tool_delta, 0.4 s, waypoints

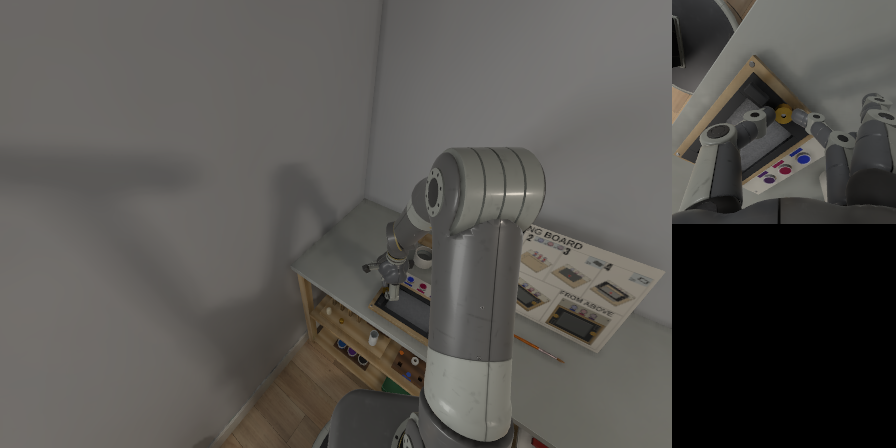R 184 759 477, -1 100 1, -10 -1 100, 20, tips 0 -24 176, 30 107 171, 0 20 178, -30 106 170. Base. Camera 808, 0 68 73, 100 0 0

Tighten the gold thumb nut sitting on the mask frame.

R500500499500500499505t500497500i500503498m500503500r500504497 B500500500
